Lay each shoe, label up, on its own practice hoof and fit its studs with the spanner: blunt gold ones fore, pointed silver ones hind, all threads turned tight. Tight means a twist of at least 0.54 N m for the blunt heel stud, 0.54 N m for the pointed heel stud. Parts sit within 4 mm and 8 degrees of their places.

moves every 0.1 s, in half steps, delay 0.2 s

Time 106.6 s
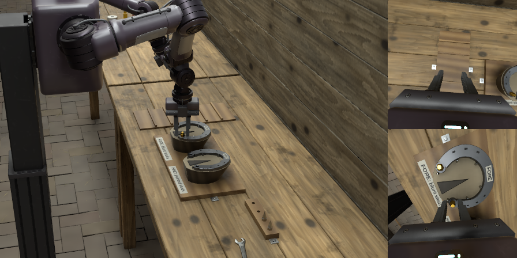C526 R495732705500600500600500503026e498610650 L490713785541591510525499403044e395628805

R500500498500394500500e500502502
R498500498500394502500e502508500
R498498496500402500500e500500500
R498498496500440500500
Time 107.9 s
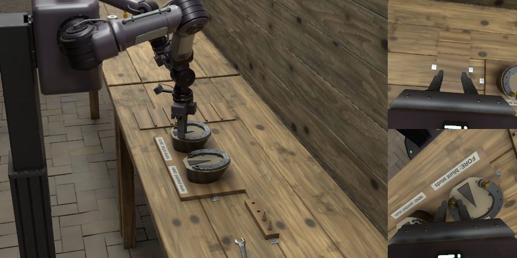C526 R495732704500600500526500597026e499610650 L490712785541591510525499403044e395628805

R498498498500506500500
R498498498500544500500
R498498498502584500500
R498498498502602500500
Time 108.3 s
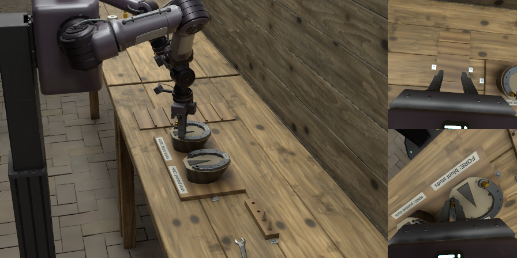C526 R495732705500600500528500596012e499610650 L490713785541591510525499403044e395628805

R498498496500604500500
R498498496500604500500
R498498496500604500500
R498498496500604500500
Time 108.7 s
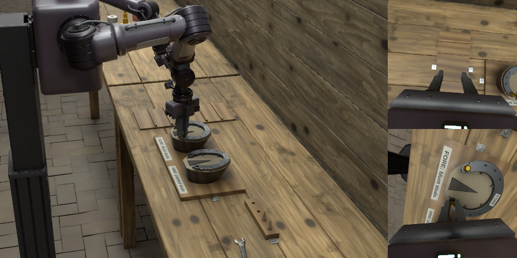C526 R495732705500600500584500555012e501617645 L490713785541591510525499403044e395628805

R496498496500606500500
R496498496500604500500
R496498496500604500500
R496498496500604500500e500528494
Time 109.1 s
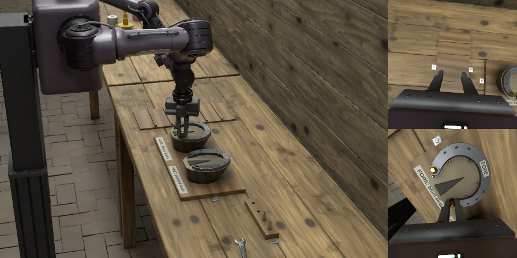C526 R495732705500600500598500478012e503625640 L490713785541591510525499403044e395628805

R496498496500604500500 Le506502500
R496498496500604500500
R496498496500604500500
R496498496500606500500e498512500
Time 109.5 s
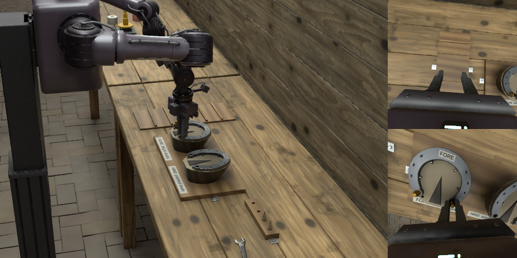C526 R495732705500600500552500415012e504632638 L491712785541590510525499403044e395627805

R496500498500606500500e498502504
R496498498500604500500e498500506
R496498498500604500500e500500500
R496498498502604500500e500496504
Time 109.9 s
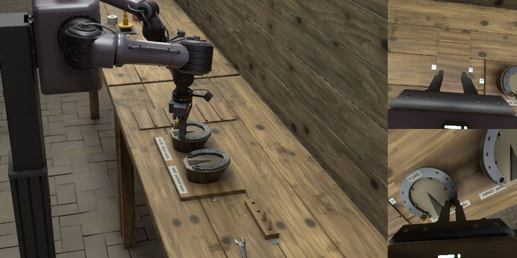C526 R495732704500600500475500403012e503636636 L490712785541591510525499403044e395627805

R496498498502596500500e500500500
R496498498500560500500
R496498498500522502500
hold
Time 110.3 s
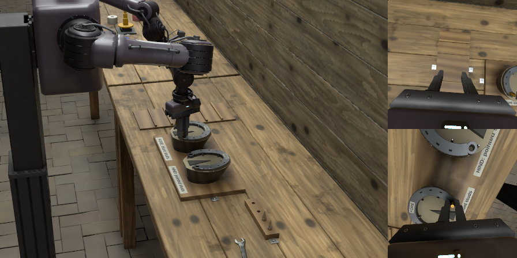C526 R495732704500600500414500448012e503636636 L490712785541591510525499403044e395628805

hold
R496498498500500500520
hold
hold
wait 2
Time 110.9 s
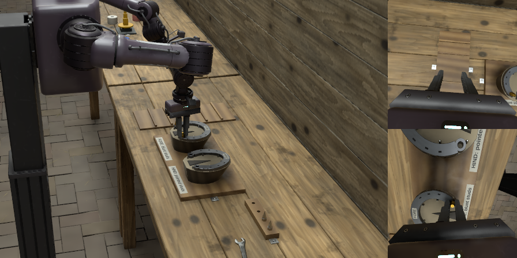C526 R495732704500600500410500457012e503636636 L490713785541591510525499403044e395628805

hold
hold
hold
R500492498
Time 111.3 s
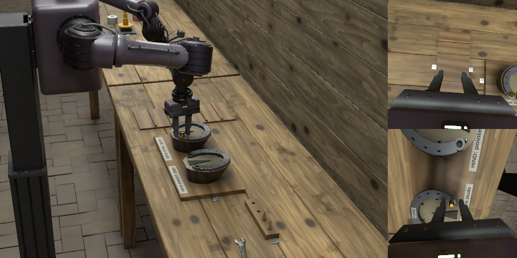C526 R495732704500600500410500457032e503636636 L490712785541591510525499403044e395628805

R500478498e502480502
R502466494502494500500e504462502
R505458484500486500500e505452492
R515464465500478500500e508460473
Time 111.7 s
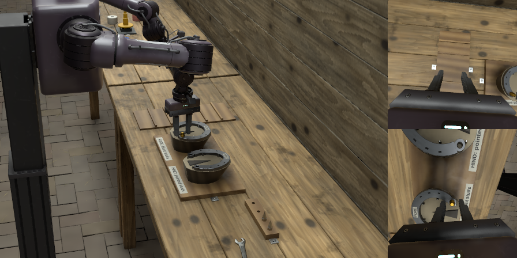C526 R495730705500600500410500457032e504634636 L490713785541591510525499403044e395628805

R530480444500472500500
R545492427500470500500
R552498414500468500500
R553500408500468500500
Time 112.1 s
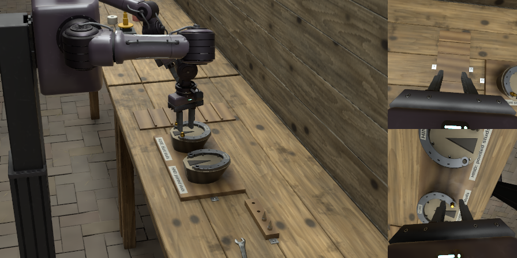C526 R499723698500600500418500443032e505626629 L490713785541591510525499403044e395628805

R553500406500468500500
R553500408500466500500e491476426
R553502408500466500500e487484429
R555500408500468500500e483496431
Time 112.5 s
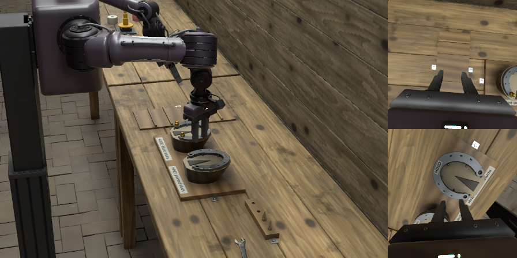C526 R511723678500600500434500425032e505622611 L490712784541591510525499403044e395628805

R553502406500468500500e482494439
R555500406500466500500
R555500406500466500500
R553502408500468500500
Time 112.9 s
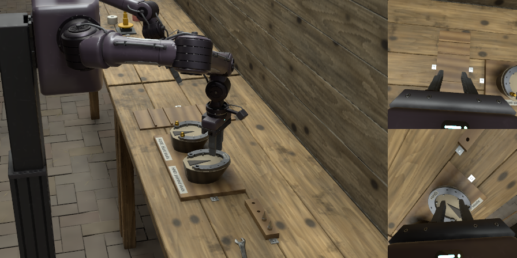C526 R523723658499600500455500411032e501620596 L490712785541591510525499403044e395627805

R553500408500468498500
R553502408500466498500
R554508410500466500500
R556516410500468500500e493520486
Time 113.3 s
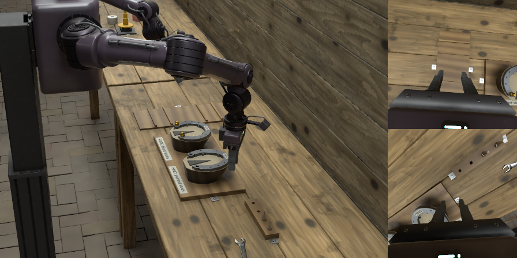C526 R534724640499600500475500403032e496618585 L490713784541591510525499403044e395627805

R554522410500468498500e495528490
R548530418500466498500e502526500
R543536429500466498500e509530509
R528548448500472500500
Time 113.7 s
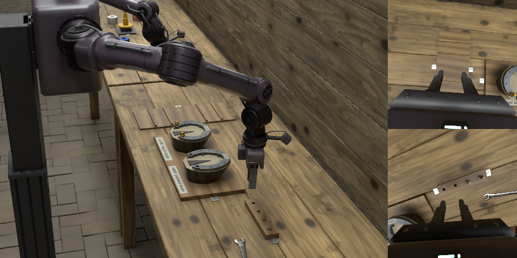C526 R548728617499600500503500400032e494621581 L490713784541591510525499403044e395628805

R514556471500482500500
R505556490500490498500e512542521
R500550498e507542518
R498536500
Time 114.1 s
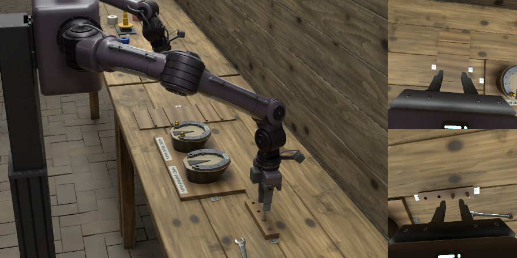C526 R555738605499600500524501403032e496627584 L490712784541591510525499403044e395628805

R498520500
R498508498
R498502498
hold
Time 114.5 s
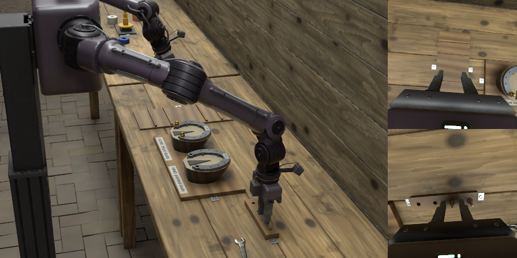C526 R555747605500600500525501403032e496634586 L490712784541591510525499403044e395628805

hold
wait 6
R498498502
hold
hold
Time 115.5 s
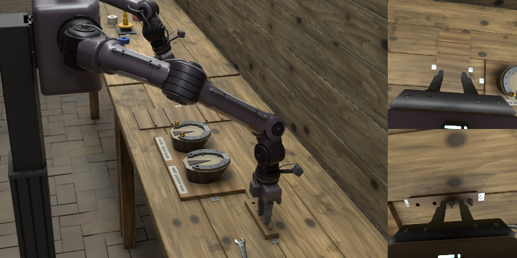C526 R555747605500600500525500403032e496634586 L490712784541591510525499403044e395628805

hold
R496500500498498500468
R496502500
R498502500
hold
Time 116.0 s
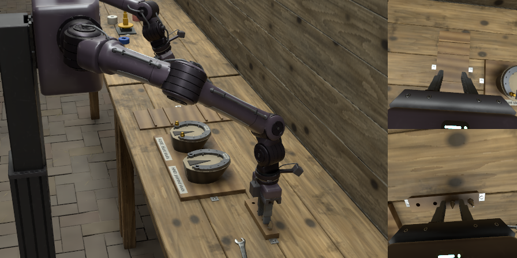C526 R555747606500600500526500403032e497634587 L490712784541591510525499403044e395628805

hold
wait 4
R498496498
R498486498
R496472502500498500500
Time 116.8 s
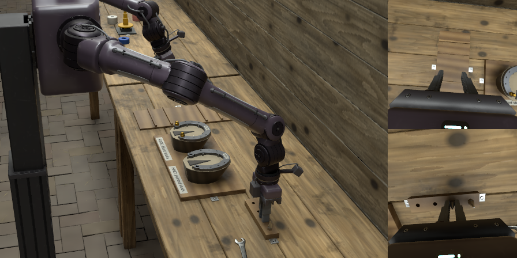C526 R555748606500600499526500403012e497634587 L490712784541591510525499403044e395628805

R489454511500486500500
R480440522500474500500
R470434532500468500500
R463436543500466500500
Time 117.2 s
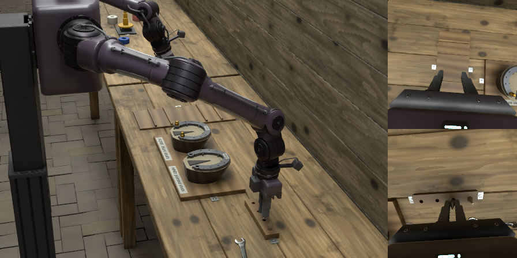C526 R555742607500600499531499405012e496630585 L491712784541591510525499403044e395628805

R458444551500466502500
R454454556500466502500
R450466560500464500500
R449476564500464500500
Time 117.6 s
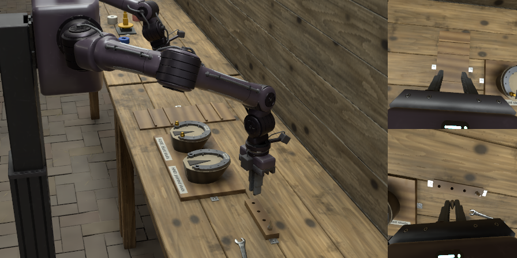C526 R548728616500600500553499415012e493622580 L490712784541591510525499403044e395628805

R447486564500464502500
R445494566500466502500
R447498566500466500500e516492527
R445498566500464500500e519488535
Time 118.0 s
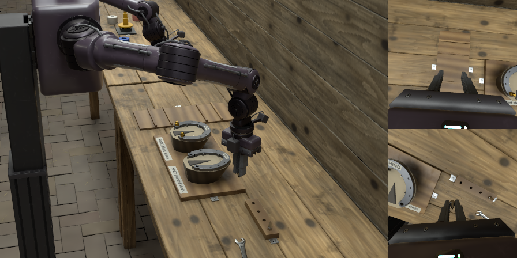C526 R537723630500600499575500433012e493619580 L490712784541591510525499403044e395628805

R445496566502464500500
R447496566502466500500
R447498564500466502500
R447498564500464502500
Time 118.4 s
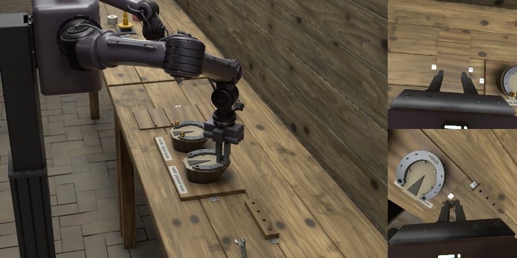C526 R525723645500600499590499456012e497617586 L490713785541591510525499403044e395628805

R447498566500464500500
R447500566500466500500
R448506562502466500500
R454514554502466500500
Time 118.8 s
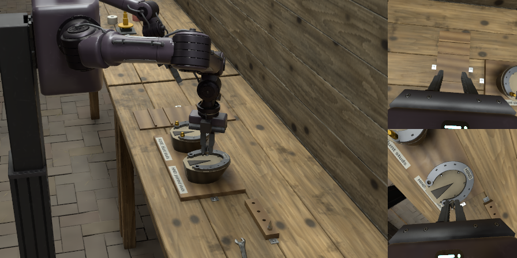C526 R515722658500600499598500478012e501617597 L490712785541591510525499403044e395628805

R467520537500474500500
R478524522500482500500
R489520511502490500500
R494512504502496500500
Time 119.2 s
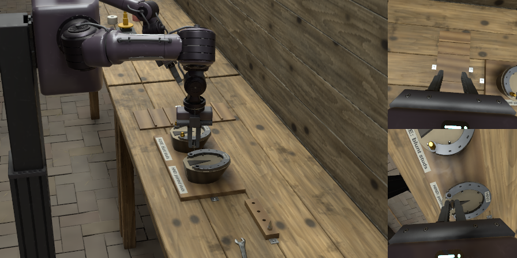C526 R504725672500600499600500506012e504619608 L490713785541591510525499403044e395628805

hold
hold
hold
hold
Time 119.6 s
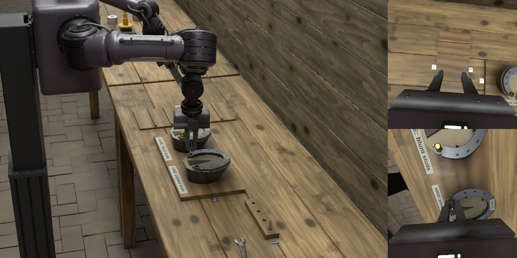C526 R503728674500600500599500511012e505621610 L490712785541591510525499403044e395628805

hold
R500500496
hold
hold
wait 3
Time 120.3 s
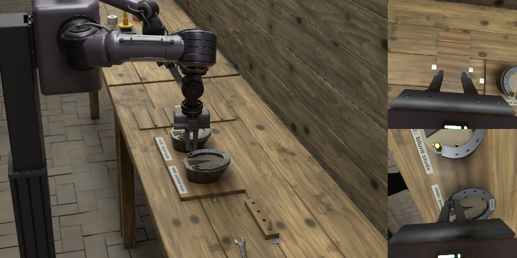C526 R503729674500600500599500510012e505621610 L490712785541591510525499403044e395628805

hold
R498500496
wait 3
R498504496e501498508
R498510496
R498510496
R498510496
R498510496
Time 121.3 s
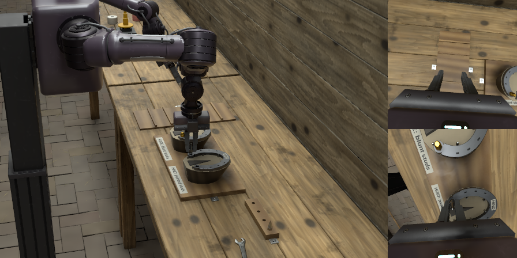C526 R503730674500600500599500510012e505621611 L490712785541591510525499403044e395628805

R498510498
hold
hold
hold
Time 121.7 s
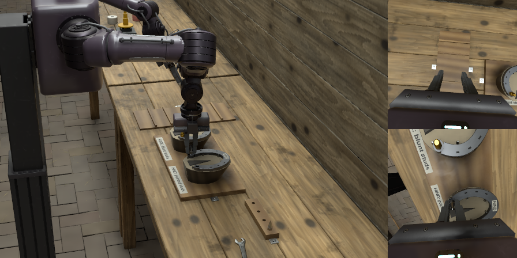C526 R502731674500600500599500510012e505622611 L490712784541590510525499403044e395628805

R498508496
hold
hold
R498506498498542500500
R498506498500584500500
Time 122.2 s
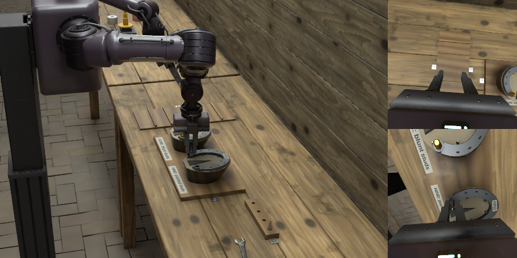C526 R502731674500600500599500510012e505622611 L490713785541591510525499403044e395628805

R496506498500600500500
R496506498500602500500
R496506498500602500500e498526496
R496506498500602498500 Le504502500
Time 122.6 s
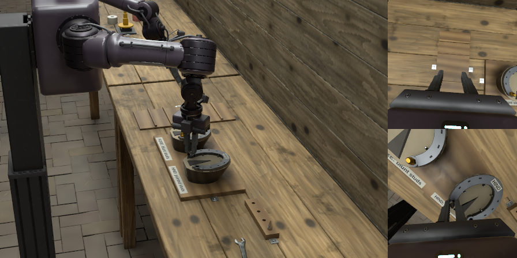C526 R502731674500600499588500453012e505626609 L490712785541591510525499403044e395628805

R496506498500602498500
R496506498502602500500e497522492
R496504498502602500500
R496504500500602500500
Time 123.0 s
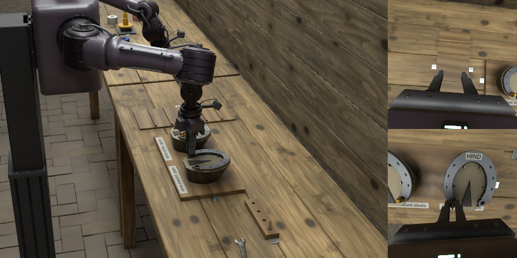C526 R502731674500600499530499405012e504631607 L490713785541591510525499403044e395628805

R498504500500602500500e498518498
R498504500500602500500e500502504
R498504500500602500500
R498504500500602498500e500508500
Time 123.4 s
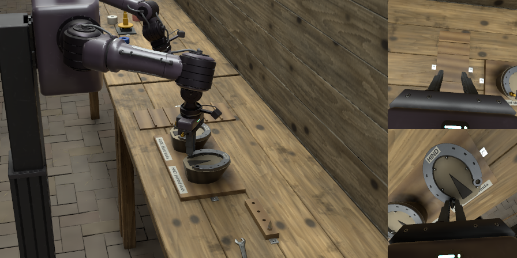C526 R502731674500600499456499410012e503634606 L490712784541591510525499403044e395628805

R498502500502602498500e500500506
R498502500502602500500
R498502498502602500500e500500500
R498502498500602500500e502494504
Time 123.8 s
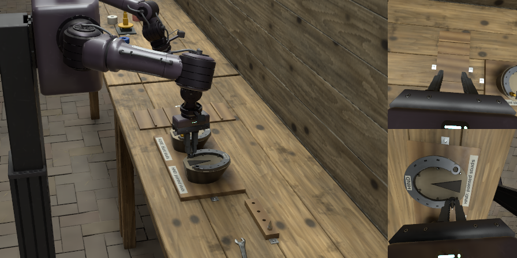C526 R502731674500600499406500466012e503634606 L490712785541591510525499403044e395628805

R498502498500602500500
R498502498500602500500e500502502
R500502498502602500500e500498502
R500502498502594498500
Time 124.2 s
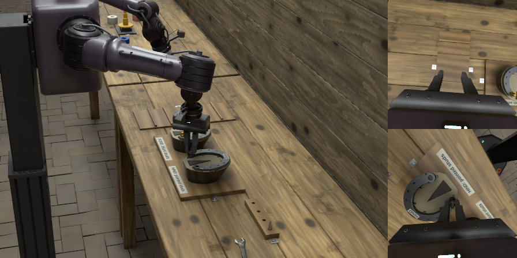C526 R503731674500600499409500542012e503635606 L490712785541591510525499403044e395628805

R500502498500558498500
R498502498500520500500
hold
hold
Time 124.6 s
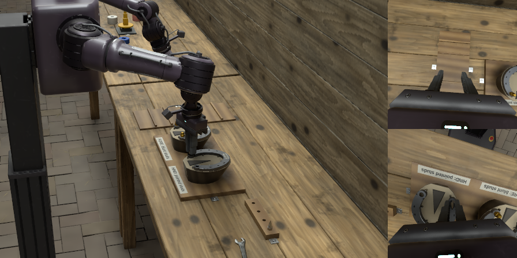C526 R503731674500600499444501583012e503636606 L490712785541591510525499403044e395628805

R498502498500500500514
hold
hold
hold
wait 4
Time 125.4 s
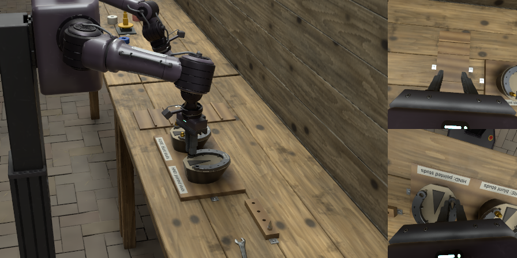C526 R503731674500600499445501583022e503636606 L490712785541591510525499403044e395628805

R498498496500476500500
R498498496500432500500e504482506
R498498496502404500500
R498496498500396500500
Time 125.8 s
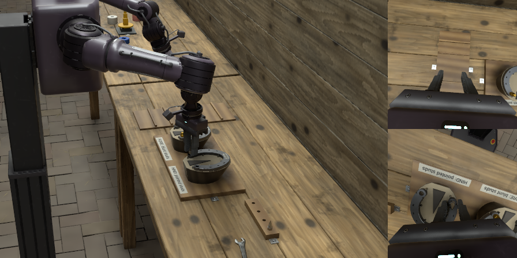C526 R502732674500600499433501574026e503636606 L490712785541591510525499403044e395628805

R498498498500394500500e505474510
R498500498500394502500
R500498496500396500500
R500498498500396500500
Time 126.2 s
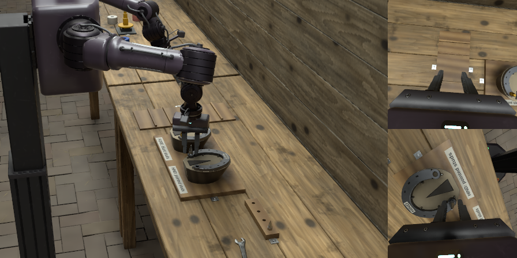C526 R502731674500600500400500504026e504631607 L490712785541591510525499403044e395628805

R498498498500394500500e505470516
R498498498500394500500
R498498498500394500500
R498498498500394502500
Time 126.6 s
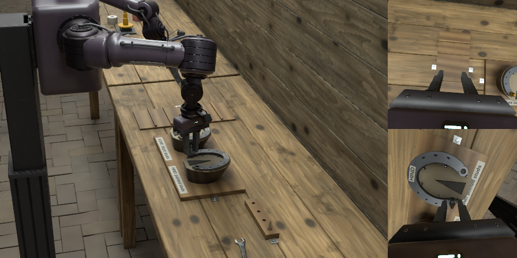C526 R502731674500600499428500431026e505625610 L490712785541591510525499403044e395628805

R500498496500396500500e501474516
R498500496500396500500
R498500498500394500500
R500498498500394500500e499492508
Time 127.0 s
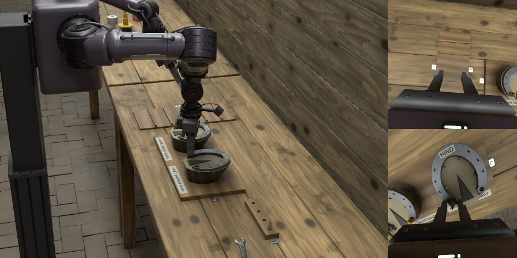C526 R502731674500600499499499400026e505620613 L490712785541591510525499403044e395627805

R498496498500394502500e500500498
R498498496500394502500e500502500
R500498498500396500500e500498504
R498500496500396500500e500502504
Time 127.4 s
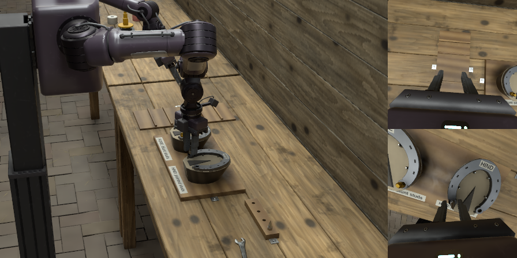C526 R502731674500600499572500431026e505617614 L490712785541590510525499403044e395628805

R498498498500394502500e500500502
R498500498500394502500e500502502
R500500498500396500500e500502502
R500498496502396500500e500500500
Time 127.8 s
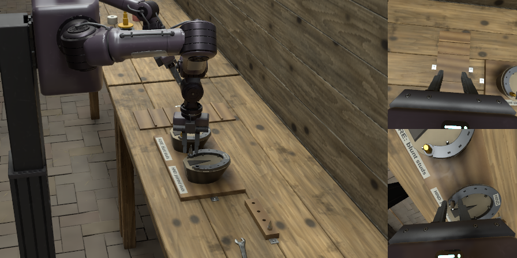C526 R502731674500600499600500504026e505617615 L490713785541591510525499403044e395628805

R498498496500394500500e502506494
R498498496500394500500
R498500498500418502500
R498498500500460500500
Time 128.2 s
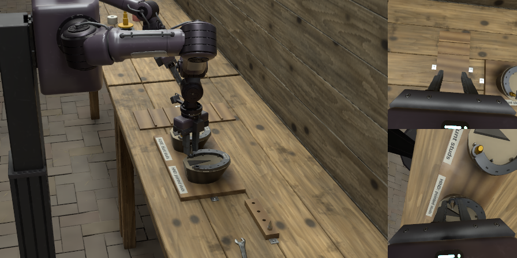C526 R502731674500600499567500574026e505617614 L490712785541591510525499403044e395628805

hold
hold
hold
R500498496500502500474
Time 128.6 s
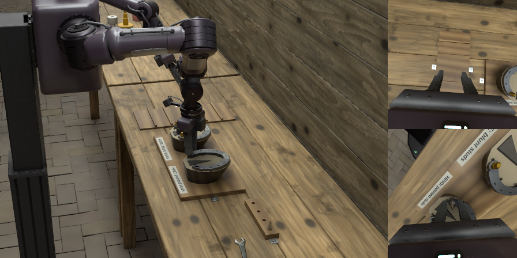C526 R502731674500600499544501590026e505615615 L490713785541591510525499403044e395627805

hold
R500500498500500500500
hold
hold
hold
